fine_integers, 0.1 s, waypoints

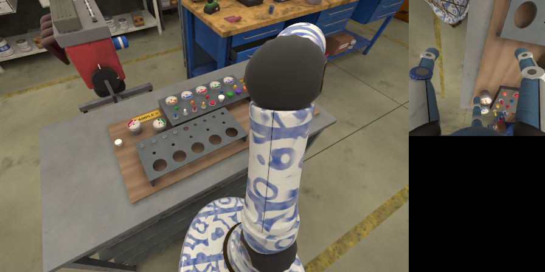R 435 -188 1018, -1 2 -100, 100 1 -1, 142, tips 0 -82 147, 71 41 147, -71 41 147. Base. Camera 15 137 1542, 60 -8 -80, -14 -99 0
43548,-18834,101772,-22006,-22214,-113,14210,0,-8186,14666,7073,4082,14673,-7078,4085,14670,0,0,0

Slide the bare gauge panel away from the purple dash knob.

43497,-18644,101887,-22017,-22239,-89,14210,0,-8180,14669,7069,4077,14675,-7068,4079,14675,-1078,2052,558
